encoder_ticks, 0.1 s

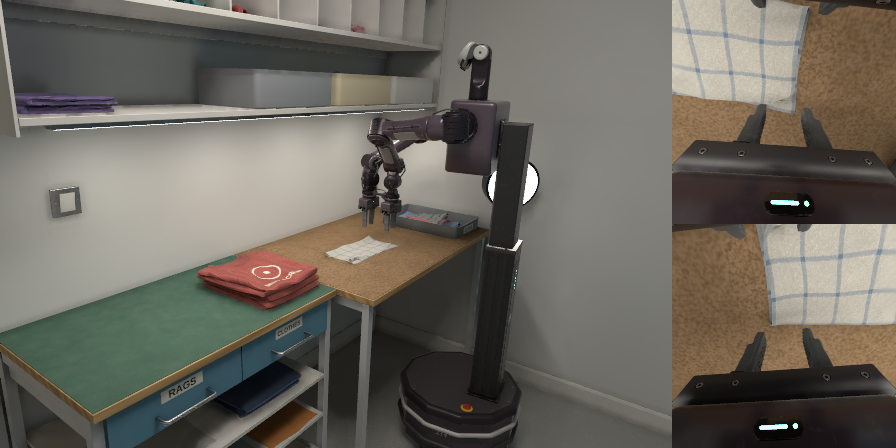R joints 78 11 -113 66 -62 -1 -26, 515 -62 887, 0 0 -100, 12 99 0, 47. L joints 85 -5 -124 81 -56 0 170, 400 -50 888, 0 0 -100, -12 -99 0, 45. Torso joints 874. Base. Camera -401 1974 1517, 45 -85 -28, -88 -48 3
2937,2176,763,2803,1341,2033,1753,47,3010,1994,632,2967,1415,2044,3985,45,874,0,0,2048

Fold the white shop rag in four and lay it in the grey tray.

2925,2173,758,2790,1353,2034,1745,47,2979,2000,649,2944,1401,2024,3958,45,874,0,0,2048
